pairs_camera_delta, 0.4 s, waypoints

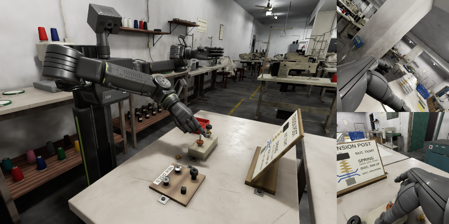R 106 56 581, 68 67 30, 12 31 -94, 60, tips 13 -10 103, 13 89 104, 5 36 63, -8 34 55, -18 33 50. L 206 -282 802, 45 30 -84, -89 17 -42, 81, tips 13 10 103, 18 -89 104, 3 -90 105, -11 -90 102, -24 -88 86. Base. Camera 348, 0 -94 -34

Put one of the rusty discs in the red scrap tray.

R: position x=-6 y=+12 z=+4 grip=-21 thumb thumb_x=+0 thumb_y=+16 thumb_z=-10 index index_x=+0 index_y=-14 index_z=-6 middle middle_x=+0 middle_y=+0 middle_z=+0 ring ring_x=+0 ring_y=+0 ring_z=+0 little little_x=+0 little_y=+0 little_z=+0 | L: position x=+0 y=+0 z=+0 rotation rx=+0.0 ry=+0.0 rz=-0.1 | base forward=+0 left=+0 turn_left=+0.0
